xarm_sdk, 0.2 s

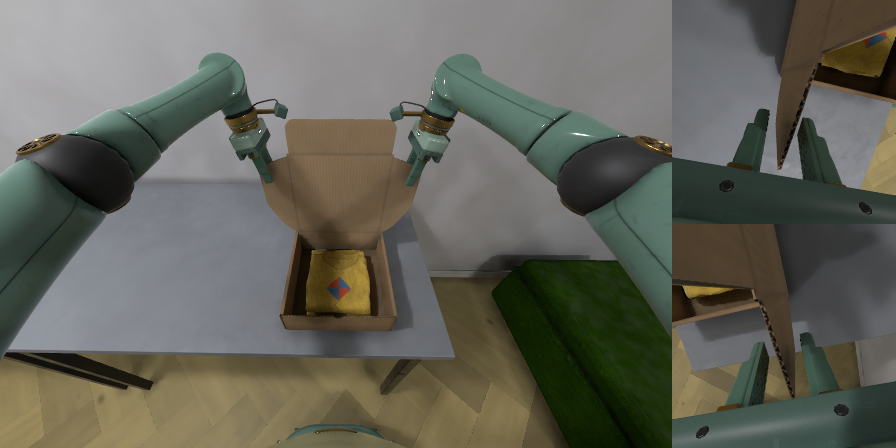R 621 -186 301, -2 19 -98, 100 -2 -2, 32. L 630 170 303, -2 -22 -98, -100 1 2, 29. Base. Head 0 45. Camera 133 0 619, 71 0 -71, 0 -100 0
right.set_servo_cartesian([621.5, -186.3, 301.0, -178.7, -11.0, 88.9])
right.set_gripper_position(244)
left.set_servo_cartesian([630.5, 169.9, 302.7, 178.9, -12.6, -90.5])
left.set_gripper_position(224)
base.move(0.0, 0.0, 0.0)
head.move(0.0, 45.0)

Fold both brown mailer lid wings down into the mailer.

right.set_servo_cartesian([620.9, -186.8, 300.7, -178.7, -11.0, 88.8])
right.set_gripper_position(233)
left.set_servo_cartesian([630.9, 169.8, 302.8, 178.9, -12.6, -90.5])
left.set_gripper_position(213)
